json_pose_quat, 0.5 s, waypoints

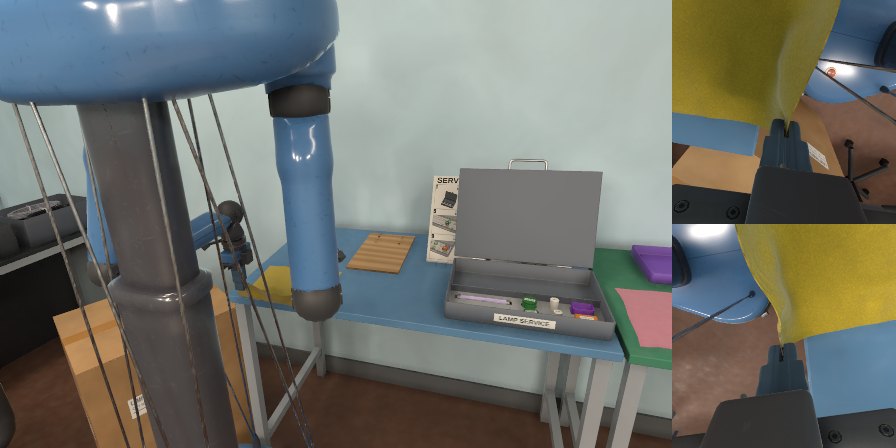R 280 -119 60, 0 0 -100, 100 3 0, 2. L 278 114 59, 1 0 -100, -100 -3 -1, 2. Base. Camera -648 -550 647, 87 33 -35, 34 -94 -6
{"right": {"position": [0.280, -0.119, 0.060], "rotation": [0.002, 0.696, 0.718, 0.001], "gripper": 0.002}, "left": {"position": [0.278, 0.114, 0.059], "rotation": [0.001, -0.718, 0.696, -0.003], "gripper": 0.002}, "base": [0.000, 0.000, 0.000]}

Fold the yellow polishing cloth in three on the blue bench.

{"right": {"position": [0.367, -0.112, 0.069], "rotation": [-0.011, 0.691, 0.723, -0.014], "gripper": 0.000}, "left": {"position": [0.355, 0.119, 0.069], "rotation": [-0.013, -0.723, 0.690, 0.012], "gripper": 0.000}}
